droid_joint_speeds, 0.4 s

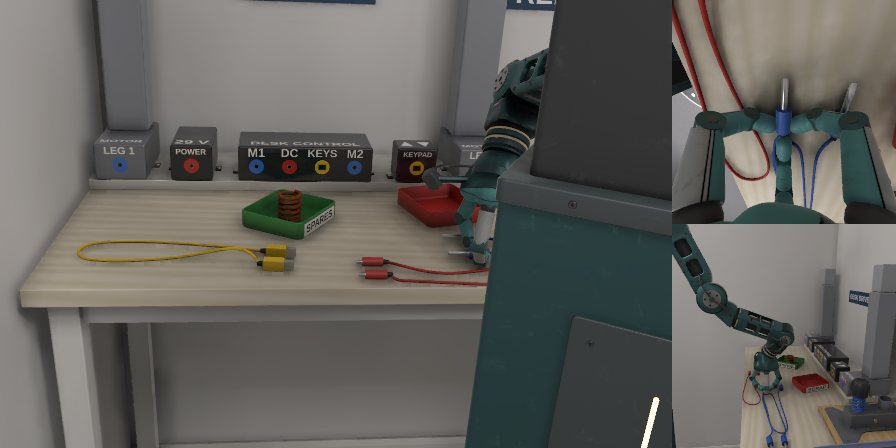R joints -38 18 51 23 -102 35, 304 229 777, 0 0 -100, 100 1 0, 17, tips 0 -17 135, 13 8 135, -16 9 134. Torso joints 811. Base. Camera -592 18 1189, 83 42 -38, 47 -88 4

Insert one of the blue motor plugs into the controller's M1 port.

[0.00, 0.00, 0.00, 0.00, 0.00, 0.00, 1.00, 0.000, 0.004, -0.001, -0.006, -0.004, -0.002, 0.005, -0.002, -0.003, 0.000, 0.000, 0.000, 0.000]
